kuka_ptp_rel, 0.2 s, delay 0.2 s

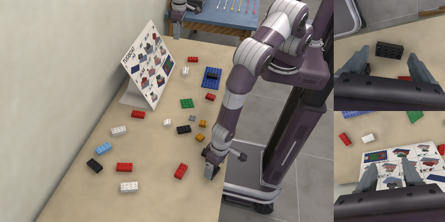R joints -17 41 9 83 0 47 17, 508 -47 307, 0 0 -100, 0 100 0, 54. L joints 60 46 57 71 -1 6 -84, 220 470 44, -1 -1 -100, 40 91 -1, 86. Torso joints 831. Base. Camera 261 1095 954, 17 -68 -71, -96 -27 2

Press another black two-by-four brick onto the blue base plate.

L: PTP_REL {A1 0.00, A2 1.21, A3 -0.39, A4 -0.96, A5 -0.06, A6 0.33, A7 0.07}
L: GRIP(51.7)
